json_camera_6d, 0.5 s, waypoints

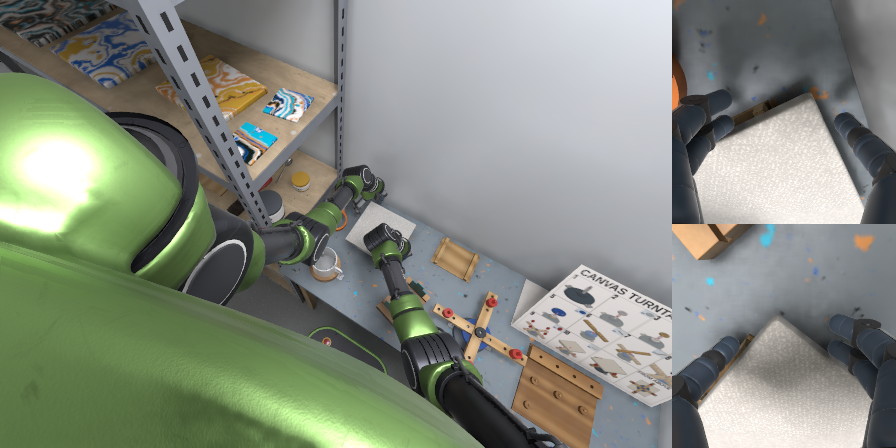R 195 134 985, 0 46 89, -98 19 -10, 73, tips 0 -46 145, 12 44 147, -12 44 147. L 133 -74 1093, 0 46 89, 91 -37 19, 84, tips 0 51 145, 12 -50 147, -12 -50 147. Base. Camera 978, 0 -46 -89
{"right": {"position": [0.195, 0.134, 0.985], "rotation": [0.210, 0.869, -0.449, -0.978, 0.185, -0.099], "gripper": 0.073, "thumb": [0.000, -0.046, 0.145], "index": [0.012, 0.044, 0.147], "middle": [-0.012, 0.044, 0.147]}, "left": {"position": [0.133, -0.074, 1.093], "rotation": [-0.410, -0.811, 0.417, 0.912, -0.366, 0.186], "gripper": 0.084, "thumb": [0.000, 0.051, 0.145], "index": [0.012, -0.050, 0.147], "middle": [-0.012, -0.050, 0.147]}, "base": [0.000, 0.000, 0.000]}

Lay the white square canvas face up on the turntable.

{"right": {"position": [0.195, 0.137, 0.992], "rotation": [0.213, 0.870, -0.444, -0.977, 0.189, -0.099], "gripper": 0.065, "thumb": [0.000, -0.041, 0.145], "index": [0.012, 0.040, 0.147], "middle": [-0.012, 0.039, 0.147]}, "left": {"position": [0.133, -0.071, 1.100], "rotation": [-0.414, -0.811, 0.413, 0.910, -0.370, 0.186], "gripper": 0.076, "thumb": [0.000, 0.046, 0.145], "index": [0.012, -0.046, 0.147], "middle": [-0.012, -0.046, 0.147]}, "base": [0.000, 0.000, 0.000]}
